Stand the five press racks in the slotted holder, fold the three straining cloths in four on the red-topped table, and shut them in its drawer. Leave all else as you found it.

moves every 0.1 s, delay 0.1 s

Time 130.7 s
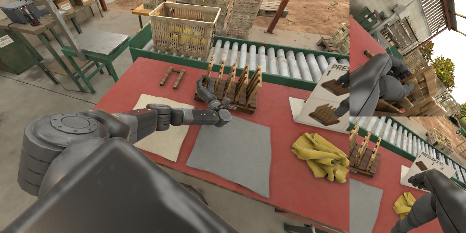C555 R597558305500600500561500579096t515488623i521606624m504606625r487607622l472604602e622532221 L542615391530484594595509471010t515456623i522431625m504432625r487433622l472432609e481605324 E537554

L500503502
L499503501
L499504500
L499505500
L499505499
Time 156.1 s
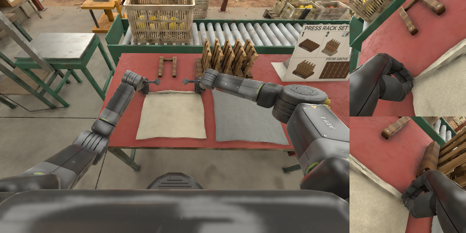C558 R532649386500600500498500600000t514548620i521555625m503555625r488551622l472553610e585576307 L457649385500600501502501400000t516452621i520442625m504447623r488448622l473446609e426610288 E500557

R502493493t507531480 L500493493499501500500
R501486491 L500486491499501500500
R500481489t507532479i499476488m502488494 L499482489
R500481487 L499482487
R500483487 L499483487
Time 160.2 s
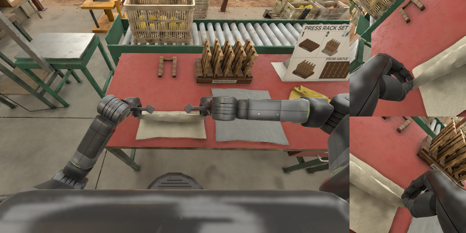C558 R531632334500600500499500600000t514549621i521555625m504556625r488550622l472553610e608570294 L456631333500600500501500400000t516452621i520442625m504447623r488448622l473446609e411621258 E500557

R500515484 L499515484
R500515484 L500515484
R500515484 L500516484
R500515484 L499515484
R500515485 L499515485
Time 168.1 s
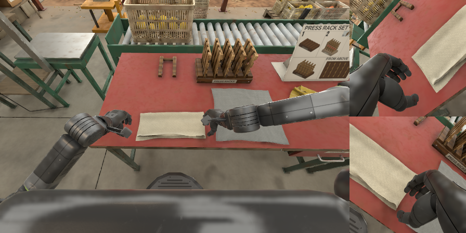C558 R533632316486598483488515598041t515519624i521575625m504575625r487575622l472577609e614546292 L445629316500600501484501401041t515481624i521426625m504425625r488425622l473423609e390611241 E500557

R477500486484509513500
R473498485482510514500
R469494485480512516500
R467490485478513518500
R464486487477515519500
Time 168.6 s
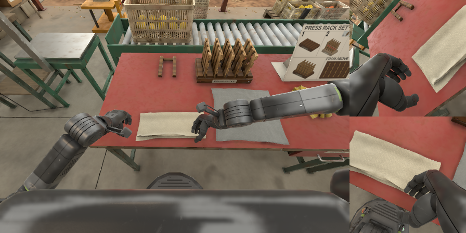C558 R519630307458581459497543590041t515519624i521575625m504575625r487575622l472577609e612549295 L445629316500600501484501401041t515481624i521426625m504425625r488425622l473423609e390611241 E500557

R462481490476516520500e493506506
R460475494474517521500e492505507
R459470499473519522500e493508506
R460467503471521522500e492510506
R461462509470522523500e492509506
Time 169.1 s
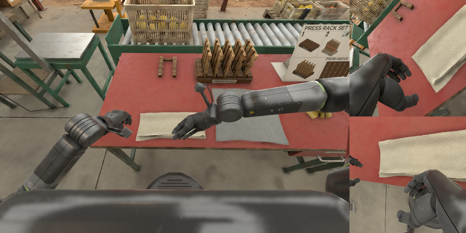C558 R497617304421537451498578562041t515519624i521575625m504575625r487575622l472577609e609553298 L445630316500600501484501401041t515481624i521426625m504425625r488425622l473423609e390611241 E500557

R463459517469523524500e491510506
R466457524468525524500e492512505
R471457532466526524500e492512505
R477458538465527524500e490512505
R483461545464527523500e492513504
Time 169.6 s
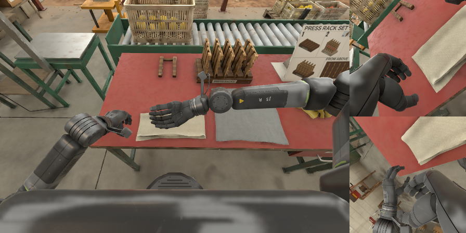C558 R479593317403479487477596515041t515519624i521575625m504575625r487575622l472577609e604558301 L445630316500600501484501401041t515481624i521426625m504425625r488425622l473423609e390611241 E500557

R489465549463528523500
R495472553462528523500
R502480554462528522500e491515503
R508488554461528521500
R513498552460528520500
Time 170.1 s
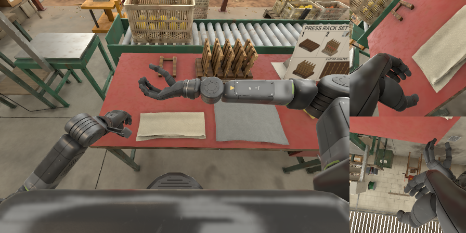C558 R476578346428458555438575477041t515519624i521575625m504575625r487575622l472577609e599564303 L445630316500600501484501401041t515481624i521426625m504425625r488425622l473423609e390611240 E500557

R515506547460527520500e490515502
R518514542460526519500e490517501
R519522534461525517500e491515501
R519527526461524515500e491513501
R517531519460523514500e490513501
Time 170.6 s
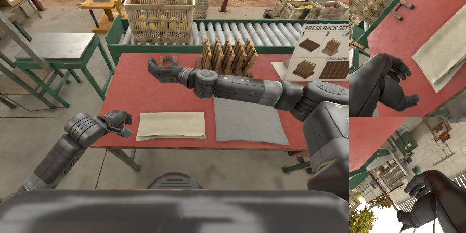C558 R486586370474498597408530476041t515519624i521575625m504575625r487575622l472577609e595571304 L445630316500600501484501401041t515481624i521426625m504425625r488425622l473423609e390611240 E500557

R515534510461521513500e490511501
R513536502462520512500e491512500
R510533495464518511500e492513499
R507532489465516510500e492511500
R505529485467514508500e492509500
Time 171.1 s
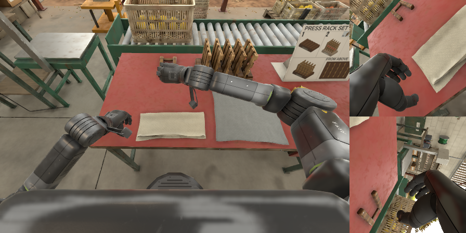C558 R494606372501558582400500501041t515519624i521575625m504575625r487575622l472577609e590577304 L445630316500600501484501401041t515481624i521426625m504425625r488425622l473423609e390611240 E500557

R503525481468513507500e492509500
R501521478470511506500e493509499
R499518477472509506500e494508499
R498513477475507505500e494506499
R498510477477506504500e495506499
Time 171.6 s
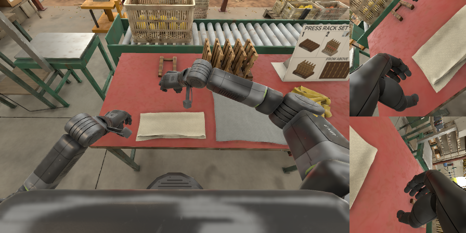C558 R494619360504592539403495523041t515519624i521575625m504575625r487575622l472577609e586582304 L445630316500600501484501401041t515481624i521426625m504425625r488425622l473423609e390611240 E500557

R498507479480505503500e496506499
R498505481482504503500
R498503484485503503500
R499502487488503502500
R499501490491502501500
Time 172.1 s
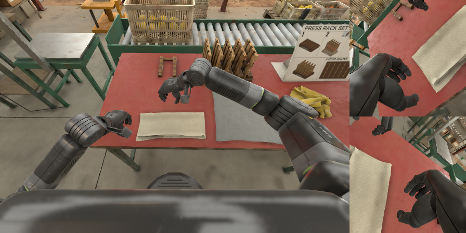C558 R493623349501600508405498531041t515519624i521575625m504575625r487575622l472577609e584584304 L445630316500600501484501401041t515481624i521426625m504425625r488425622l473423609e390611240 E500557

R499499493494501501500
R500499496
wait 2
R501499499500500500500
hold
R499499500t500502500i500498500m500498500r500498500l500498500 Lt500499500i500499500r500502500l500502500
R495499500500499500500t500506500m500499500 L501499500500503500500t500492499i500503500m500501500
